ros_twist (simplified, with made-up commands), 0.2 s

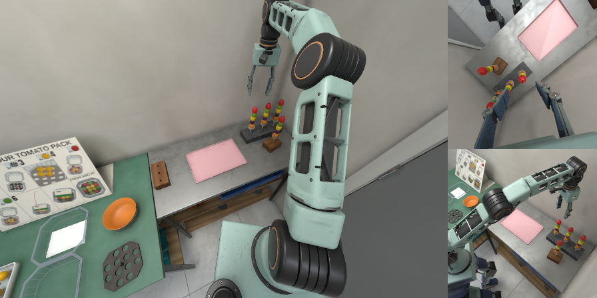R 657 73 327, 0 0 -100, -9 100 0, 70. Camera -6 145 716, 60 8 -79, 14 -99 0

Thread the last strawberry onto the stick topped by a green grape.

finished: true
